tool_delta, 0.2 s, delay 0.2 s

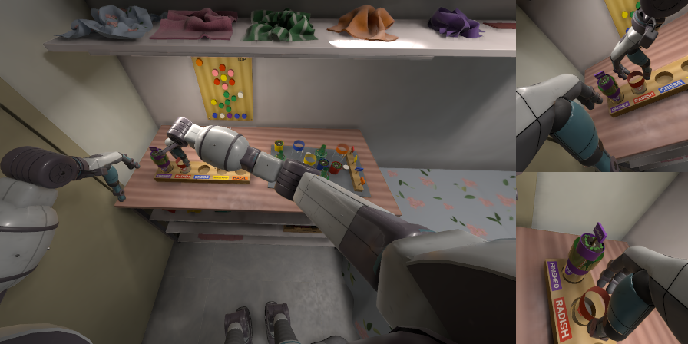R -374 634 565, 0 100 1, -72 -1 70, 60, tips 21 16 153, 34 97 155, 9 95 155. L -484 526 362, 0 100 0, 15 0 -99, 119, tips 21 14 152, 34 -130 154, 9 -130 154. Base. Head -8 53. Camera 746, 0 80 61, 100 0 0

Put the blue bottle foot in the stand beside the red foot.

R400482484500500492510t500497500i500507500m500508500 L501500500t500500500i499500500m500500500 B500500500
